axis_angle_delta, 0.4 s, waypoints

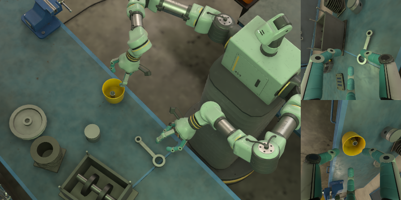R 457 -386 1144, 31 -13 -94, 92 -22 33, 65, tips 0 -41 147, 36 20 147, -35 20 147. L 529 -53 1141, 71 -29 -64, -62 -68 -39, 55, tips 0 35 147, 31 -17 147, -31 -18 147. Camera 990 285 2873, -29 -27 -92, -73 69 3

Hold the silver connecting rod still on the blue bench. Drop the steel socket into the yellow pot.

done
